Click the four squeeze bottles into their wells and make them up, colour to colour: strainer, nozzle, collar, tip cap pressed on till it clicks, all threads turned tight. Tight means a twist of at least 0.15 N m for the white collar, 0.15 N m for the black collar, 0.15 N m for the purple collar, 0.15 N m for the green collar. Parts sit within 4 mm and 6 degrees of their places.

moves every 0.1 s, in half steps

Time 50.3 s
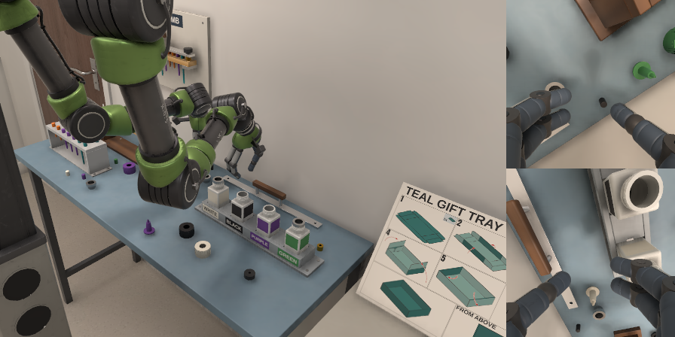C530 R497662530492599508422499438039t500472646i512527646m488527646e462612432 L459671581498599512485488598038t500528645i512473647m488473647e397611501

R416528621507472504500 L452538624510474501500
R420540617507474504500 L456538614507478501500
R429558604507478504500 L466540587507484501500
R442574583507482504500 L477538556504490501500
R461578554504488504500 L488526527
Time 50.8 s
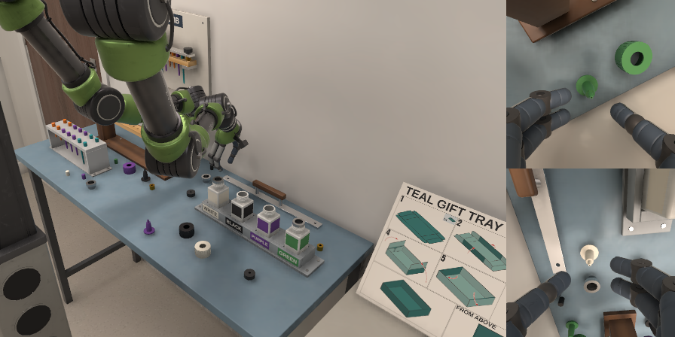C530 R483670551488599510433500426039t500472646i512527646m488527646e462605449 L452679602495599516472484595038t500528645i512473647m488473647e403605514

R478572529503492503500 L494512509
R492550509
hold
hold
hold
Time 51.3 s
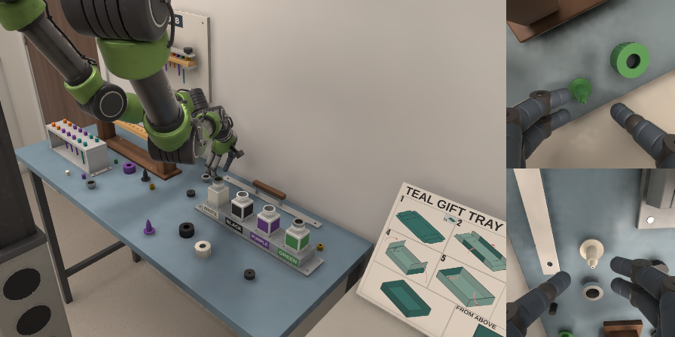C530 R479681557486598511436500423039t500472646i512527646m488527646e462602455 L451681604495599516471483594038t500528645i512473647m488473647e404604516

hold
L500498497
hold
L501498496
L503496494
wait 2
L500498497
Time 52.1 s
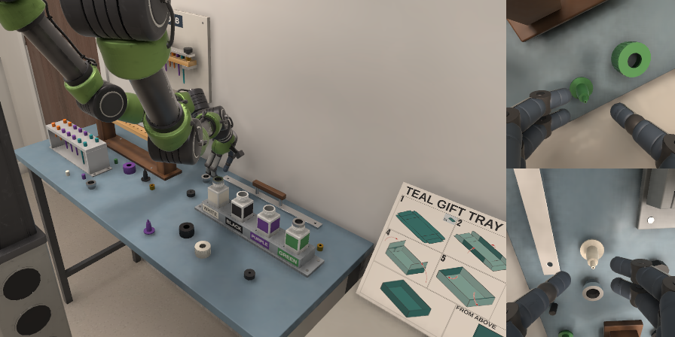C530 R479681557486598511436500423039t500472646i512527646m488527646e462602455 L451681604495599516471483594038t500528645i512473647m488473647e404604516

hold
hold
R500512497t500505500i500496500m500496500
R501526496
R501544496t500505500i500496500m500495500
R501552496t500506500i500496500m500495500
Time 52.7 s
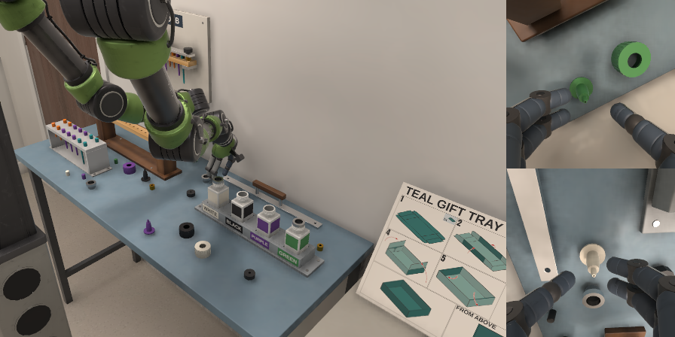C530 R480686557486598511436500423030t500476646i512524646m488523646e463601456 L451681604495599516471483594038t500528645i512473647m488473647e404604516

R500548497t500505500i500496500m500495500
R500538497t500506500i500496500m500496500
R499522496t500506500i500496500m500495500
R499510496t500506500i500496500m500496500
Rt500506500i500496500m500496500
